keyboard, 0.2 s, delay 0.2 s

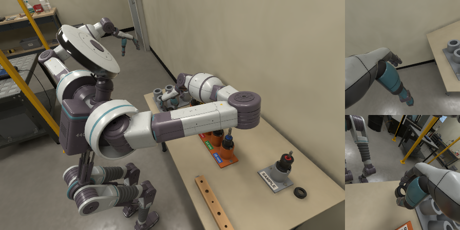R -94 797 918, 1 100 0, -96 1 29, 40, tips 21 27 153, 34 87 154, 9 89 154. L -394 585 1422, 0 100 0, -75 0 -66, 119, tips 22 14 152, 30 -130 154, 6 -130 154. Camera 916, -7 68 73, 99 10 0

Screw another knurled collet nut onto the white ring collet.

R> d29 r29 w14 q16 x15
